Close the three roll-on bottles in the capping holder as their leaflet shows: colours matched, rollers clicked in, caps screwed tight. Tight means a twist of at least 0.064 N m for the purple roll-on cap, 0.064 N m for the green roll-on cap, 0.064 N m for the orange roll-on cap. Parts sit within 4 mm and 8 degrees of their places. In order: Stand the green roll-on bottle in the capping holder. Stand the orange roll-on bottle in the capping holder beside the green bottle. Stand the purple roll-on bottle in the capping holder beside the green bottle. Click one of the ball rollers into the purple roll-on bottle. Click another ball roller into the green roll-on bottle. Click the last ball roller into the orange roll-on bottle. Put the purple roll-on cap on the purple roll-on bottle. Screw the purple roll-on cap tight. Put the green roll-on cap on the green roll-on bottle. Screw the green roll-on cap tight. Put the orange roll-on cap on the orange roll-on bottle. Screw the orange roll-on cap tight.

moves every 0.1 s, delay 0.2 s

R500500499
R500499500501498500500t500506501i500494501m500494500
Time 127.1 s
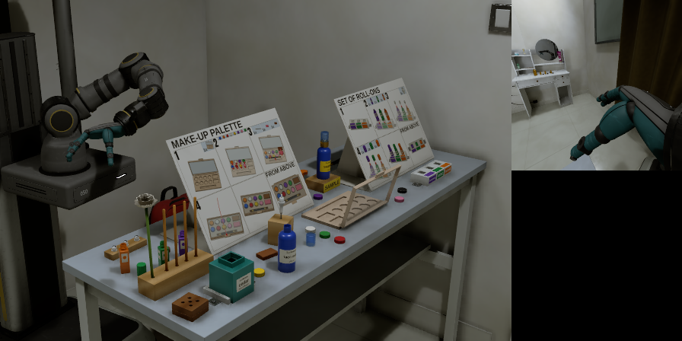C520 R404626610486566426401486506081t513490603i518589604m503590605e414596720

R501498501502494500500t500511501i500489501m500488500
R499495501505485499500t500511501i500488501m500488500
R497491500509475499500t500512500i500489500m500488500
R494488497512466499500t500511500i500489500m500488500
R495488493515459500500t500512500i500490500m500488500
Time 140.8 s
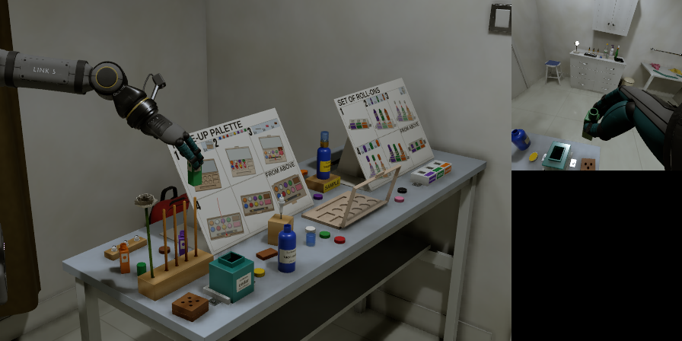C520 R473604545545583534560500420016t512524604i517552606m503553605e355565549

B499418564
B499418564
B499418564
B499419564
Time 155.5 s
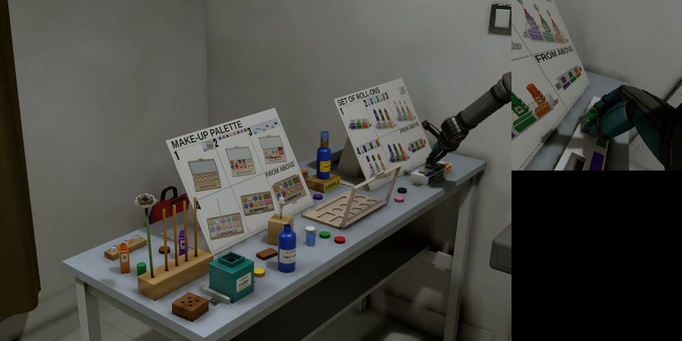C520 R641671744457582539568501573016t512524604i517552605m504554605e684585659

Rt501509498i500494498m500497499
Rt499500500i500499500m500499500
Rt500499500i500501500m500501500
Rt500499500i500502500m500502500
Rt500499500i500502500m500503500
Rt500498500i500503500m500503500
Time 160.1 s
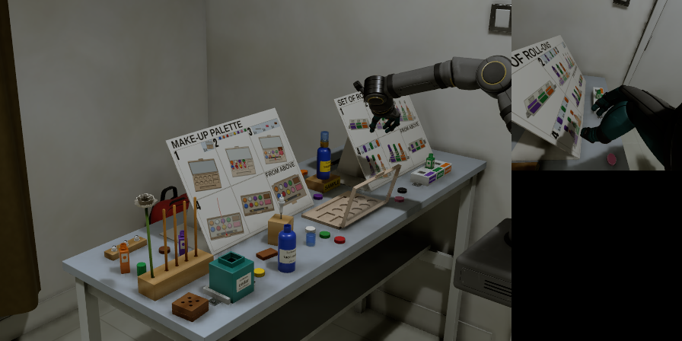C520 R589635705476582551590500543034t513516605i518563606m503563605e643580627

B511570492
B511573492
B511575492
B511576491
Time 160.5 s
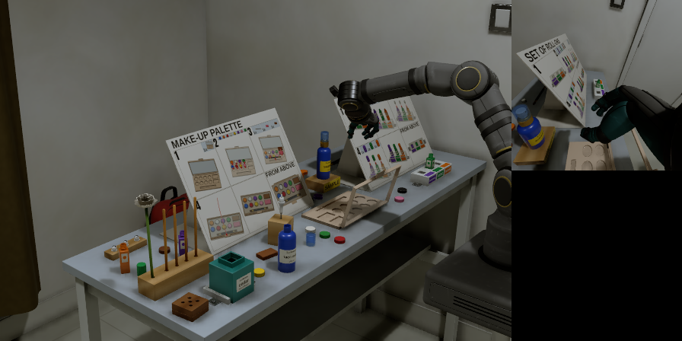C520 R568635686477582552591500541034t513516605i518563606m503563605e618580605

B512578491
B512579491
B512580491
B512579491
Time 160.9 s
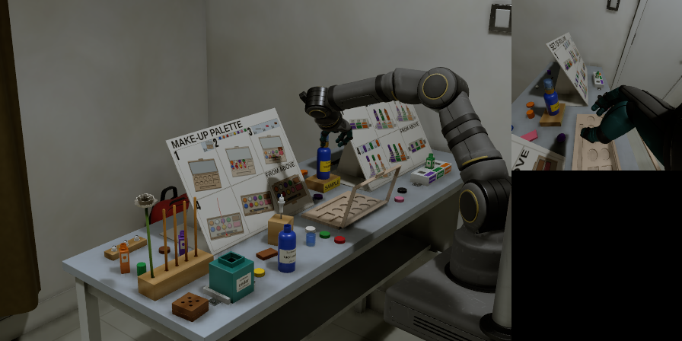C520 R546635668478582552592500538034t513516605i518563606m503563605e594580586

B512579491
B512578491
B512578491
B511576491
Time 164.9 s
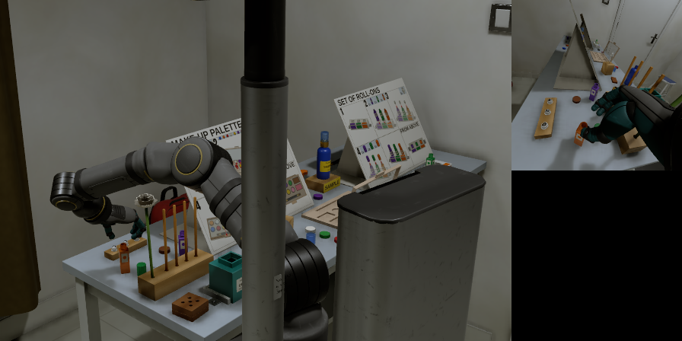C520 R426660580485586548595500530034t513516605i518563606m503563605e478598519

hold
R501504501t500502500i500498500m500498500
R500509502
R499518504499501500500t500501500
R498524506
R499527507
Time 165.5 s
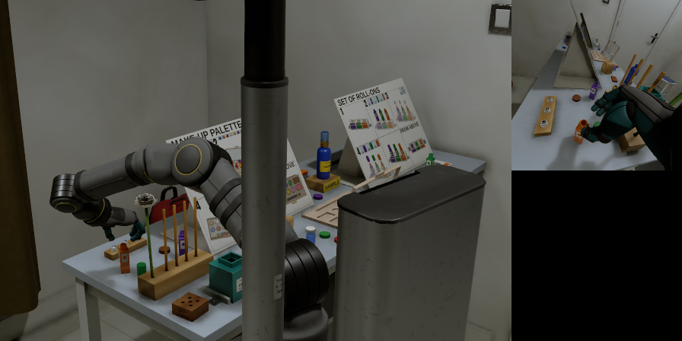C520 R426662580485587548595500530031t513517605i518561606m504561605e477599519

R499525507
R499519505
R499514504
R500508502
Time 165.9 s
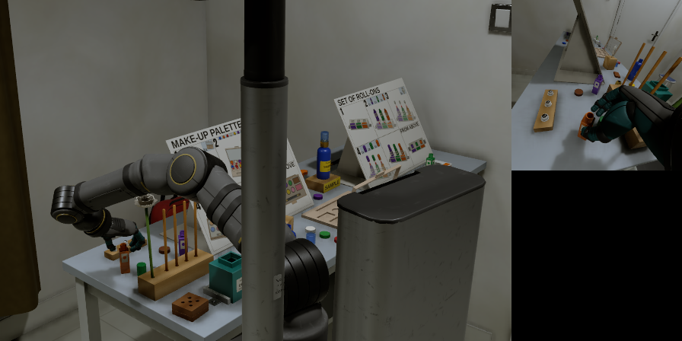C520 R426670582486587547596500529031t513517605i518561606m504561605e475604520

hold
hold
Rt500503500i500495500m500497500
Rt500505500i500493500m500495500
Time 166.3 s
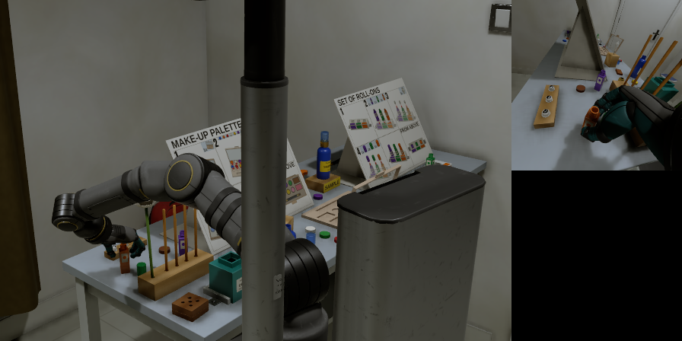C520 R425673583486587547596500529031t513517605i518561606m504561605e474606521

Rt500505500i500493500m500495500
Rt500505500i500493499m500495500
Rt500505500i500493499m500495500
Rt500499500i500498500m500495500
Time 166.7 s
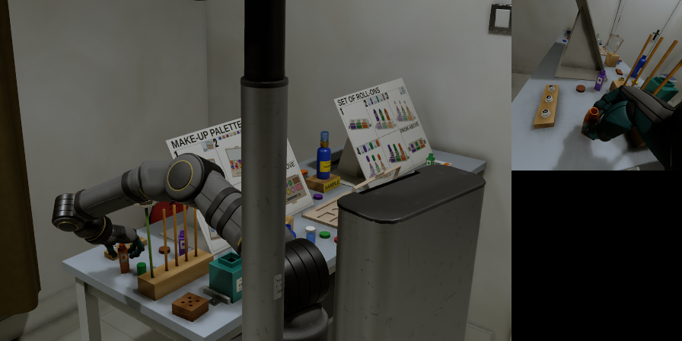C520 R426673583486587547596500529022t513521605i518555606m504557605e475606521

Rm500497500
Rt500509498i500495498m500499499
Rt501516496i499491497m500498499
Rt501520494i499489496m500497498
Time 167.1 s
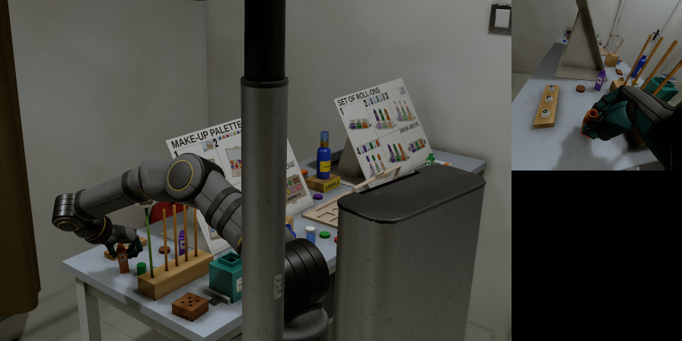C520 R426673583486587547596500529019t513520605i518552606m504553606e475606521

Rm500495498
Ri500488496
Rt502517495
hold
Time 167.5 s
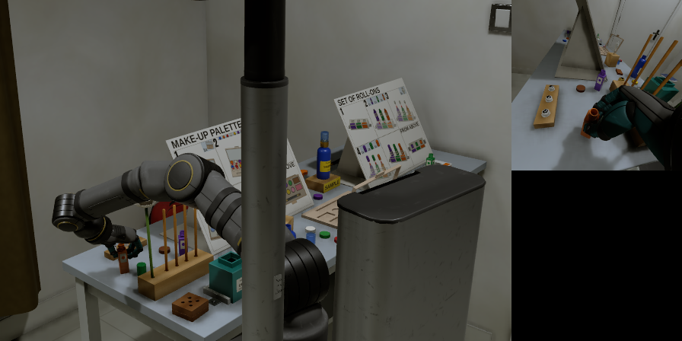C520 R426673583486587547596500529016t512524604i517552605m503553605e475606521

hold
R500494501500499500500
R499486503500496500500
R496473511500488500500
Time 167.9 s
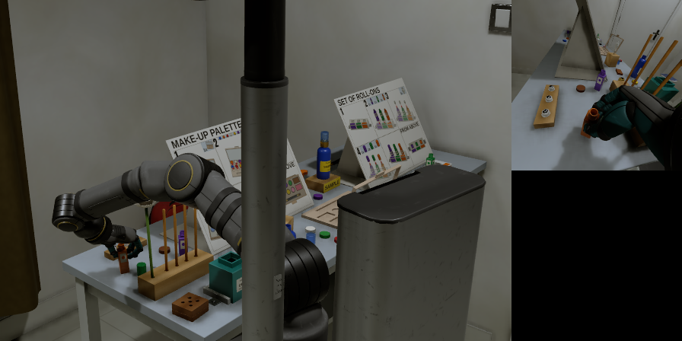C520 R426673583486587547596500529016t512524604i518551606m503553605e475606521

R494461520500478500500
R493448530500466500500e532464502
R495438534500457500500e544458502
R500431532500452501500e554455500
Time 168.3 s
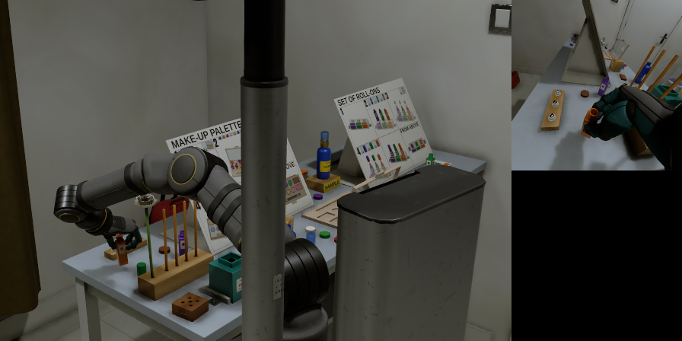C520 R424665586479587545591500542016t512524604i518551606m503553605e479598521

R506429526500450501500e559456496
R515431515501451501500t503517495e563458490
R523436506501454500500e563464487
R531447498501461500500
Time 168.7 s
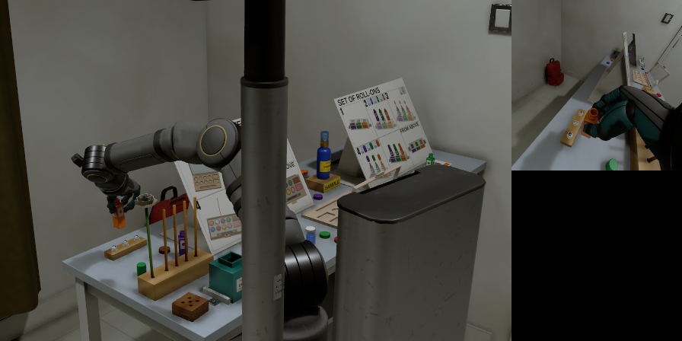C520 R423644596460587528559501581016t512524604i518551606m503553605e497585520

R536458494501468500500
R534471494500477501500
R528481496500485501500
R517490498
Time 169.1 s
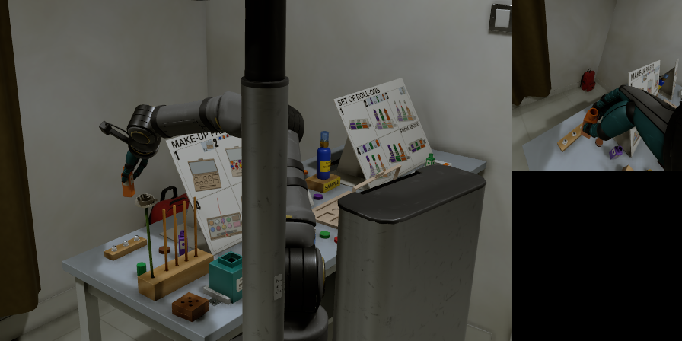C520 R432628595452587510520500598016t513524605i519551606m503553605e514576515

R509495500499496500500
hold
hold
hold
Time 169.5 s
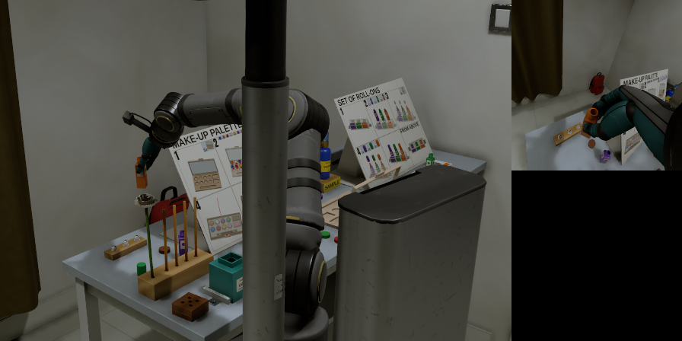C520 R438624594451587505510500599016t513524605i519551606m503553605e519575514

hold
B500499500
B500496500
B499491501
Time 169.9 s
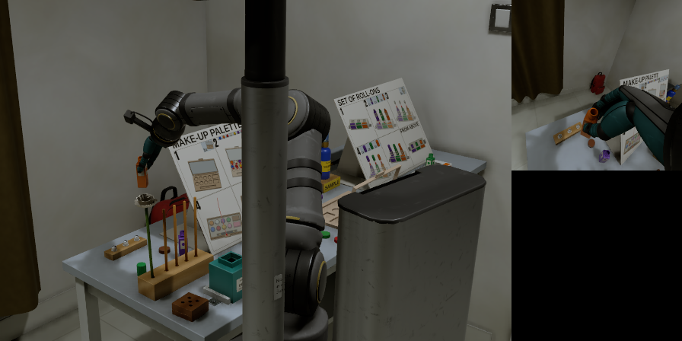C520 R438624594451587505510500600016t513524605i519551606m503553605e519576514

B498486501
B498481502
B498477502
B497472502
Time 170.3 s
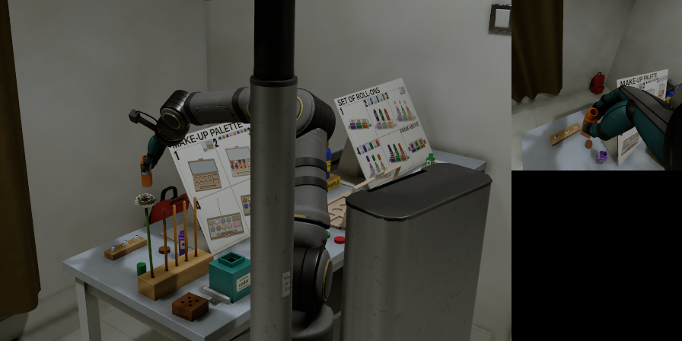C520 R441624596451587504510500600016t513524605i519551606m503553605e522576516

B496467503
B496462503
B496458504
B495453504
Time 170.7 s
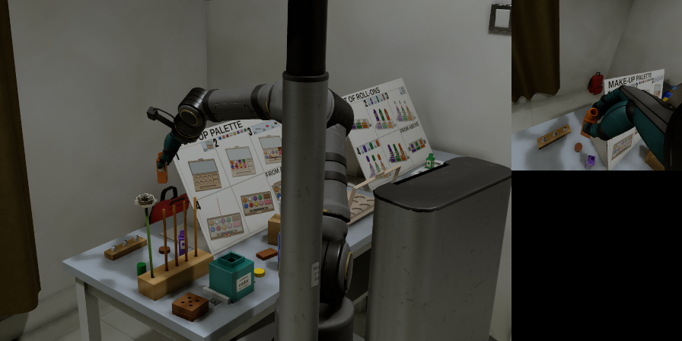C520 R451624603451587504509500600016t513524605i519551606m503553605e533576524

B494449504
B494446504
B494443505
B494439505
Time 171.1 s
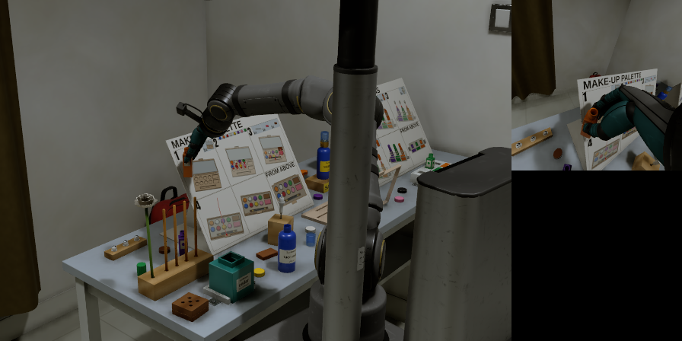C520 R464624613451587504508500600016t513524605i519551606m503553605e545576533

B493435505
B493432506
B493430506
B493428506
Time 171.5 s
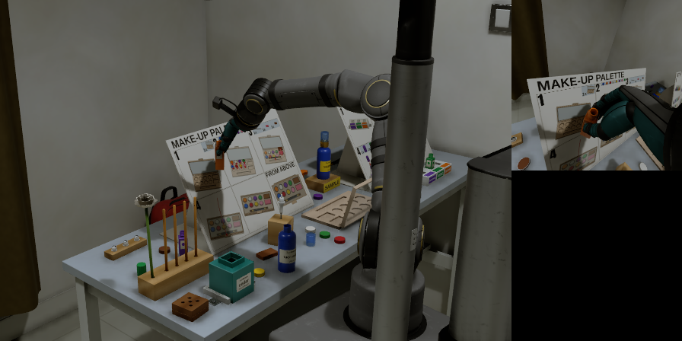C520 R485624628451587503506500600016t513524605i519551606m503553605e569576551

Rt504517495m500494498 B492426506
B492424507
B492422507
B492421507
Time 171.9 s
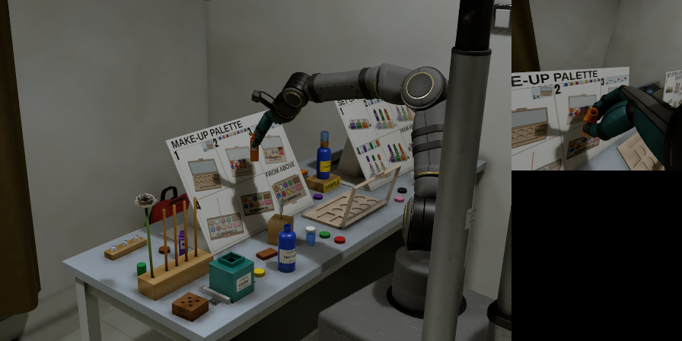C520 R506624644451587502505500600016t514523605i519552606m503552605e592576569

B492420506
R500500500t501518495i498487495m501496498 B492419506
B492419507
B492419507
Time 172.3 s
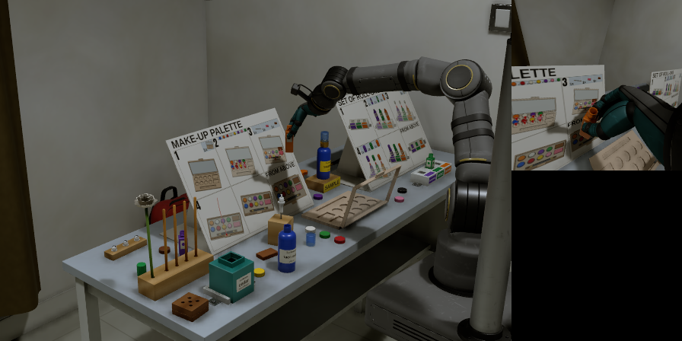C520 R527624661451587501503500600016t515523605i518552606m503552605e610576584

B491420507
B491420507
B492421507
Rt500517494 B492422506
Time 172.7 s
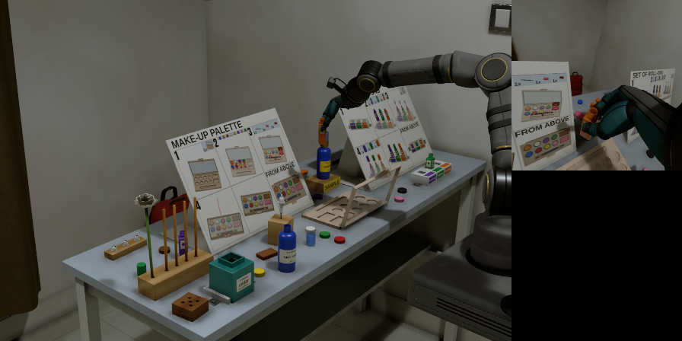C520 R550624680451587500501501600016t515523605i517552606m504552605e635576605

B492424506
B492426506
B493428506
B493430506
